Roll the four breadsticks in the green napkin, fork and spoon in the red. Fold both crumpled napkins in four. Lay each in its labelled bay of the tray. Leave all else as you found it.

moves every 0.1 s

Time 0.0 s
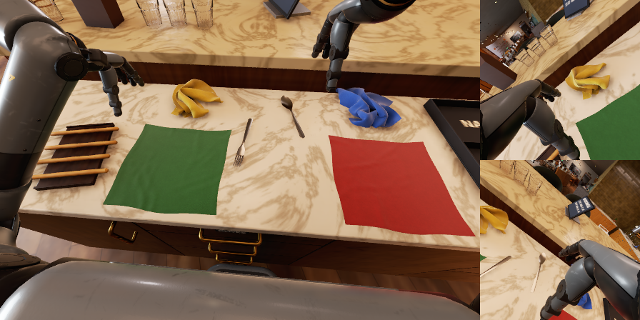C555 R543550343500600500507500600096t517487622i529606624m506607625r482607621e613541283 L427577352500600499493499400096t517513622i529394623m506393625r482393621e387584268 E505556

hold
B495500500
B483500500
B467500500
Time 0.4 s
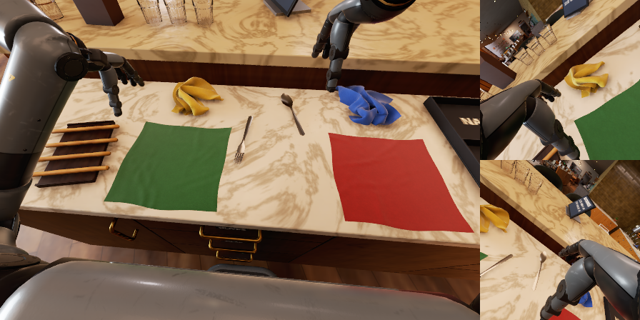C556 R543551343500600500507500600096t517487622i529606623m506607625r482607621e613541283 L427578352500600498493498400096t517513622i529394623m506393625r482393621e387584267 E505556

B455500500
B449500500
B451500500
B460500500
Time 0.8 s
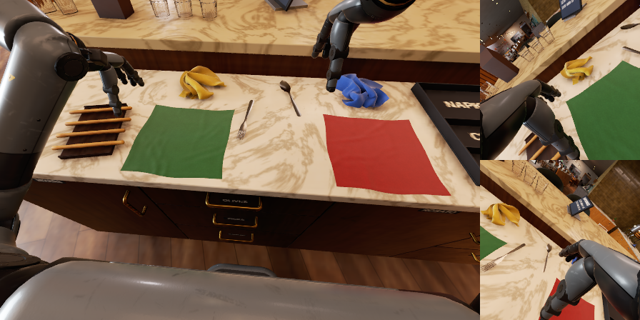C555 R543550344500600501507499600096t517487622i529606623m506607625r482607621e613542287 L427577353500600500493500400096t517513622i529394623m506393625r482393621e387584271 E505556

B475500499
B490500499
hold
hold
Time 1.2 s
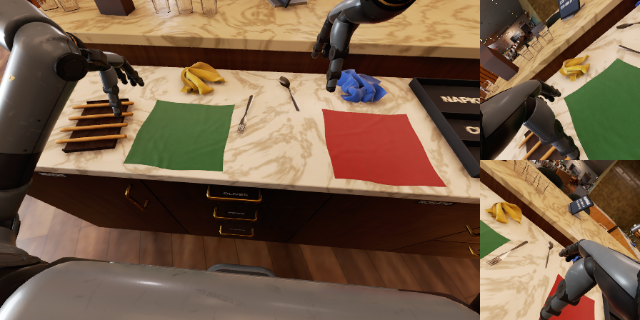C555 R543550343500600500507500600096t517487622i529606623m506607625r482607621e613541283 L427577352500600499493499400096t517513622i529394623m506393625r482393621e387584267 E505556

hold
hold
hold
hold
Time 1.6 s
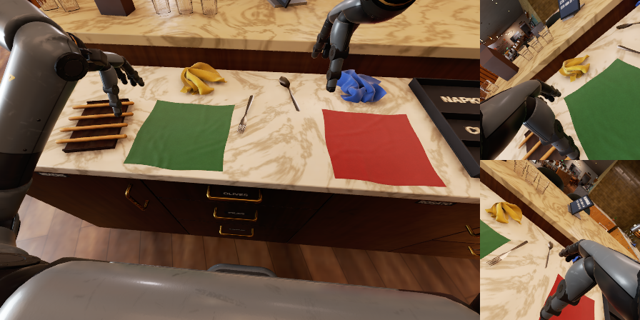C555 R543550343500600500507500600096t517487622i529606623m506607625r482607621e613541283 L427577353500600499493499400096t517513622i529394623m506393625r482393621e387584268 E505556

hold
R500499501 L500499500
R500494499e500494500 L500494499e500494500
R500486499e500486500 L500486499e500486500
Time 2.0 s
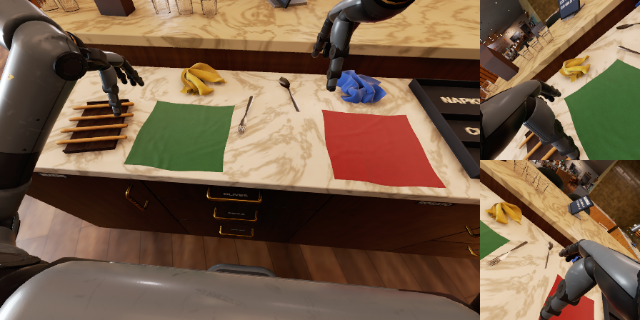C555 R543550343500600500507500600096t517487622i529606623m506607625r482607621e613542283 L427577352500600499493499400096t517513622i529394623m506393625r482393621e387585268 E505556

R500478499e500480500 L500478500e500480501
R500474500e499477501 L500474500e500477503
R500476500e499478501 L500476500e500478502
R500479500e500480500 L500479500e500479500
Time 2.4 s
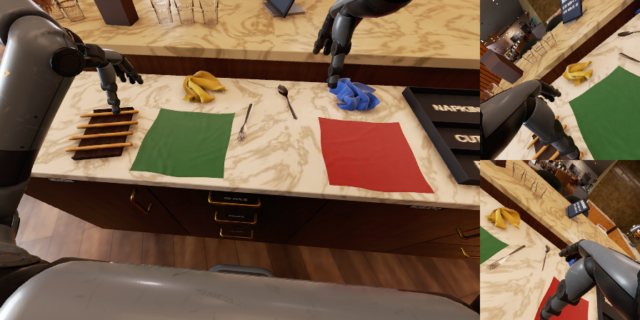C555 R543548343500600500507500600096t517487622i529606623m506607625r482607621e613542283 L427576352500600499493499400096t517513622i529394623m506393625r482393621e387584268 E505556

R500479500e500479500 L500479500e500479500
R500480500e500479500 L500479500e500479500
R500484500e501481499 L500484500e500481497
R500492500e502488498 L500492500e500488496
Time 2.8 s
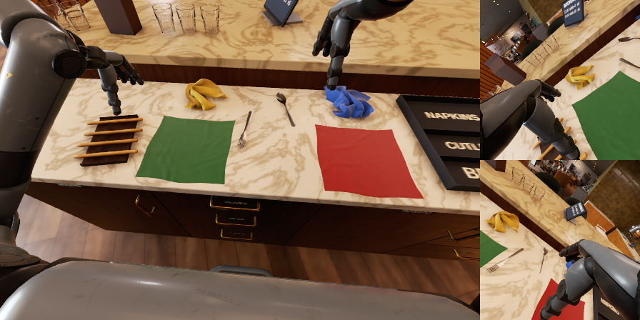C555 R543550343500600500507500600096t517487622i529606623m506607625r482607621e613542283 L427577353500600499493499400096t517513622i529394623m506393625r482393621e387584268 E505556

hold
hold
R500499500
hold
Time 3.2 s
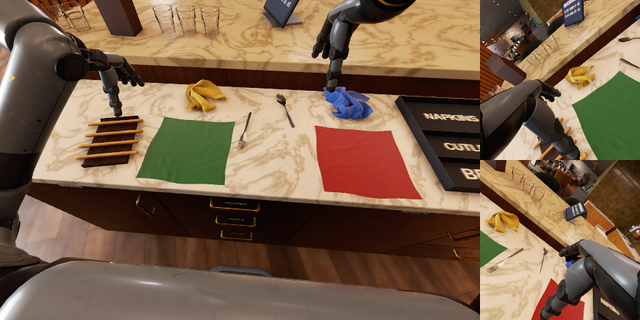C555 R543550343500600500507500600096t517487622i529606623m506607625r482607621e613541283 L427577352500600499493499400096t517513622i529394623m506393625r482393621e387584267 E505556

Lt500499501i500501501m500502500r500502500
L496500501t500493502i499507501m500507500r501507500
L492501503500499500500t500489501i499511501m500512500r501512500
L486503506500498500500t500487501i499514501m500512500r501512500
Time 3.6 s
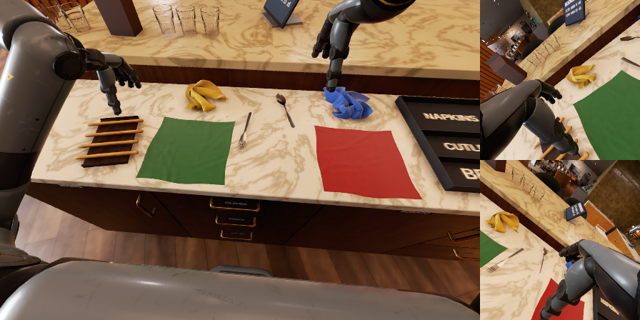C555 R543550343500600500507500600096t517487622i529606623m506607625r482607621e613541283 L425578353500600499494499400084t517504624i528404625m506402625r483403621e387584267 E505556

L481504508500498500500t500487500i499512500m500512500r501512500
L478505510500498500500t500488500i499511500m500512500r501512500
L476507510501498500500t500488500i499511500m500512500r501512500
L476508510501497501500t500487500i499512500m500512500r501512500
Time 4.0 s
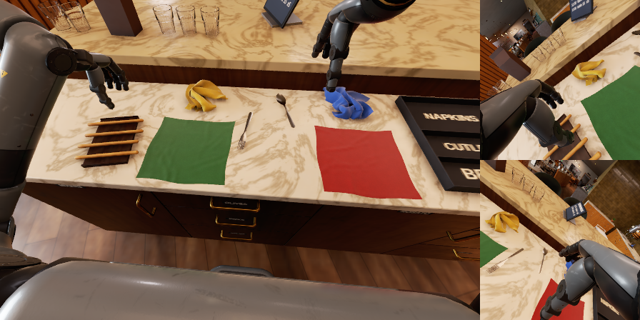C555 R543550343500600500507500600096t517487622i529606623m506607625r482607621e613541283 L415581358501600500497500400055t517489624i527418625m506417625r484418621e386584265 E505556

L477509510500497501500t500489500i499512500m500512500r501512500
L479510510500497500500t500490500i500505500m500511500r501510500
L479511510t500497500i499506500m500505500r500505500
L480511510501498500500t500498500m500504500r500503500
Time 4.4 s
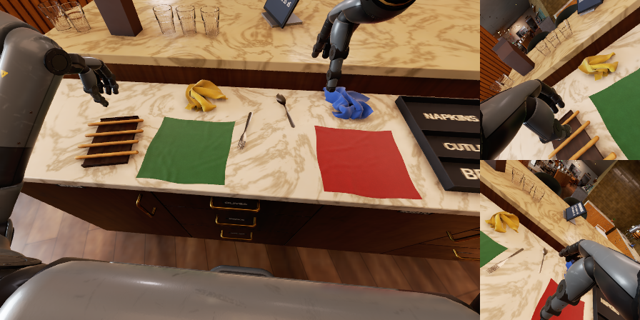C555 R543550343500600500507500600096t517487622i529606623m506607625r482607621e613541283 L405585362501600499501499400034t517479624i526428625m506428625r485428621e386584264 E505556

L481512510501497501500t500501500i500501500m500501500
L482512509t500494499i500503499m500503499
L483513509500498500500t500497500i500501500m500501500
L484513509500497500500t500495499i500504499m500501499
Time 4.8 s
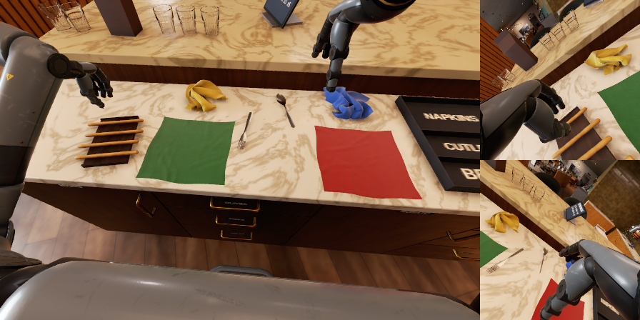C555 R543550343500600500507500600096t517487622i529606623m506607625r482607621e613541283 L398591366500600500504500400029t517476623i526431625m506431624r485429621e386585264 E505556

L486513509t500501500i500499500m500499500
L487514509500498500500t500501500i500499500
L487514509501498500500m500499501
L488515508501498500500
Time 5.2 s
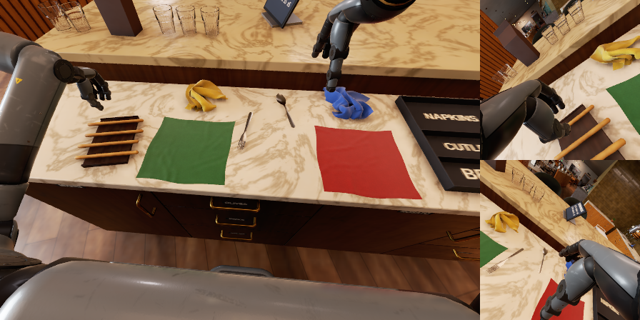C555 R543550343500600500507500600096t517487622i529606623m506607625r482607621e613541283 L392597370500600500507500400030t517476623i526430624m506430625r485429621e387585264 E505556

L489517508500498501500
L490518508500498501500
L490519508500498500500
L491520507
